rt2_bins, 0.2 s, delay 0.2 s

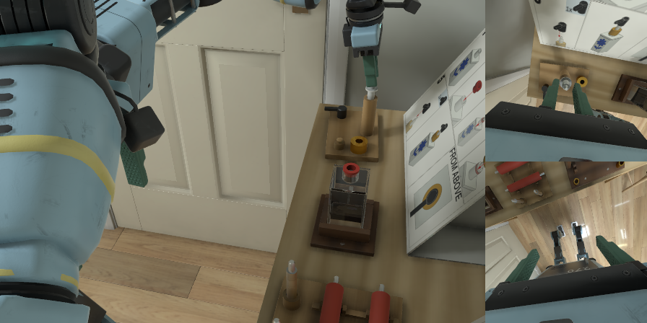R 296 -41 353, 0 0 -100, 0 -100 0, 110. L 448 621 156, 18 2 -98, 11 -99 0, 27. Base. Camera 573 -315 704, -32 70 -64, 93 37 -6

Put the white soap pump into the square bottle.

0 128 128 128 128 128 128 0 128 128 127 128 128 128 192 128 128 128
